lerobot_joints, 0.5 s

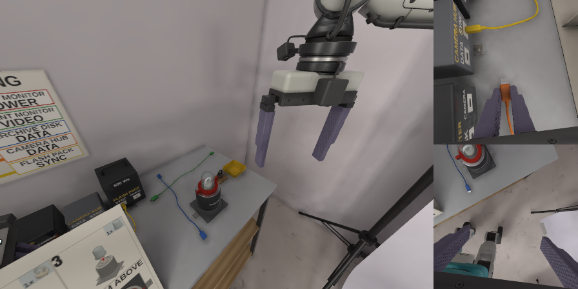R joints 144 43 -114 101 -50 98 -127, 387 -211 1210, 0 0 -100, 0 -100 0, 128. L joints 92 79 -119 83 -64 50 -63, 452 474 841, 23 -30 -93, -80 -60 -1, 17. Torso joints 399. Base. Camera 159 -14 1392, 85 -13 -51, -16 -99 0
{"right_j1.pos": 143.9, "right_j2.pos": 42.8, "right_j3.pos": -113.7, "right_j4.pos": 101.4, "right_j5.pos": -50.2, "right_j6.pos": 98.2, "right_j7.pos": -126.7, "right_grip.pos": 100, "left_j1.pos": 91.9, "left_j2.pos": 79.4, "left_j3.pos": -119.1, "left_j4.pos": 83.1, "left_j5.pos": -64.4, "left_j6.pos": 50.4, "left_j7.pos": -62.5, "left_grip.pos": 13, "t1.pos": 399.3, "forward.pos": 0.0, "left.pos": 0.0, "turn_left.pos": 0.0}

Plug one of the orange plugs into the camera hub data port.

{"right_j1.pos": 143.8, "right_j2.pos": 42.8, "right_j3.pos": -113.7, "right_j4.pos": 101.4, "right_j5.pos": -50.2, "right_j6.pos": 98.2, "right_j7.pos": -126.8, "right_grip.pos": 100, "left_j1.pos": 100.2, "left_j2.pos": 69.9, "left_j3.pos": -122.3, "left_j4.pos": 95.5, "left_j5.pos": -80.4, "left_j6.pos": 46.2, "left_j7.pos": -20.0, "left_grip.pos": 0, "t1.pos": 399.3, "forward.pos": 0.0, "left.pos": -0.1, "turn_left.pos": 0.0}
